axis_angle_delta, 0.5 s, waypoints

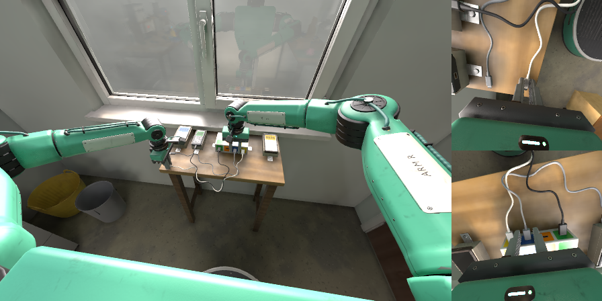R 661 37 785, 0 -1 -100, 0 100 -1, 27. L 559 331 752, 0 0 -100, -100 -1 0, 11. Base. Head 7 46. Camera 135 12 1326, 69 9 -72, 13 -99 0

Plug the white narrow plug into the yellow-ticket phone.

right position: -0.6 -0.9 2.0; gripper: 6.7
left position: 0.2 -1.0 2.0; rotation: -0.02 -0.09 -1.00 3.1; gripper: 0.0
base: 0.0 0.0 0.0
